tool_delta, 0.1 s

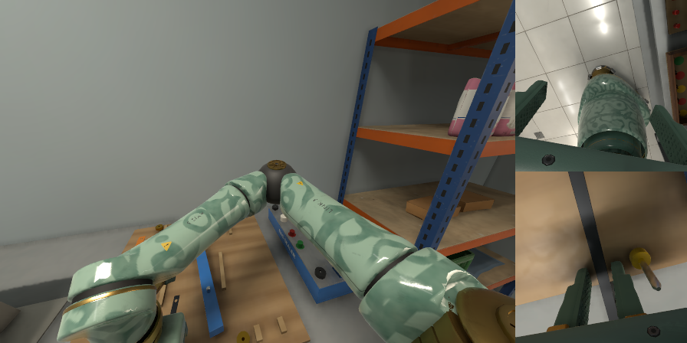R -160 404 135, -1 100 1, 98 0 21, 23. L -369 361 -222, 6 100 -5, 25 3 97, 110. Base. Head -46 20. Camera 424, 0 35 94, 100 0 0

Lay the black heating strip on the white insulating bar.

R499501502500500500500 L500500500 B500500500
